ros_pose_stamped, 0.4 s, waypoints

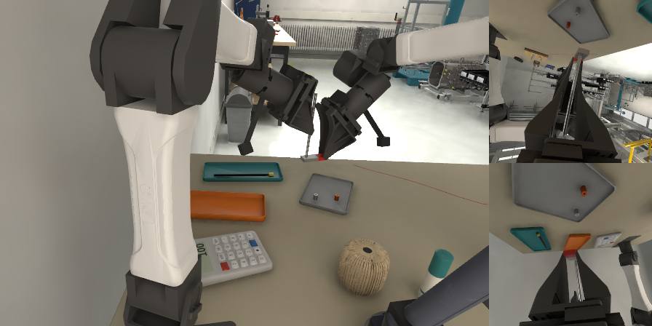R 408 -50 113, -9 69 -72, -99 -14 -2, 19. L 391 14 182, 14 -87 -47, 99 17 -3, 28. Camera -204 250 425, 87 -16 -47, -16 -99 3
right_pose: {position: {x: 0.4082, y: -0.0499, z: 0.1130}, orientation: {x: -0.703, y: 0.605, z: 0.278, w: 0.251}}
right_gripper: {position: 0.0187}
left_pose: {position: {x: 0.3908, y: 0.0135, z: 0.1817}, orientation: {x: 0.547, y: 0.660, z: -0.341, w: 0.386}}
left_gripper: {position: 0.0276}

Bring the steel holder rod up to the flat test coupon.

right_pose: {position: {x: 0.4096, y: -0.0487, z: 0.1145}, orientation: {x: -0.741, y: 0.586, z: 0.217, w: 0.246}}
right_gripper: {position: 0.0087}
left_pose: {position: {x: 0.3667, y: 0.0387, z: 0.2236}, orientation: {x: 0.475, y: 0.733, z: -0.237, w: 0.424}}
